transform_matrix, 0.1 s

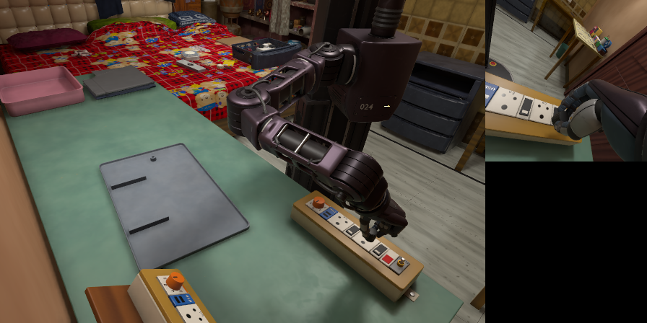R 475 -167 109, -3 2 -100, -13 99 3, 12, tips 12 27 104, 20 51 105, 6 52 105, -9 35 47, -18 35 43. Base. Camera 845 -505 568, -80 15 -58, 15 99 4
matrix: -0.991 -0.133 -0.027 0.475 -0.134 0.991 0.023 -0.167 0.024 0.026 -0.999 0.109; gripper: 0.012; thumb: 0.012 0.027 0.104; index: 0.020 0.051 0.105; middle: 0.006 0.052 0.105; ring: -0.009 0.035 0.047; little: -0.018 0.035 0.043
base: 0.000 0.000 0.000

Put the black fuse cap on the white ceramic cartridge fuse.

matrix: -0.963 -0.270 -0.023 0.510 -0.270 0.963 0.021 -0.123 0.016 0.026 -1.000 0.104; gripper: 0.000; thumb: 0.013 0.038 0.101; index: 0.019 0.046 0.103; middle: 0.005 0.047 0.103; little: -0.018 0.034 0.043
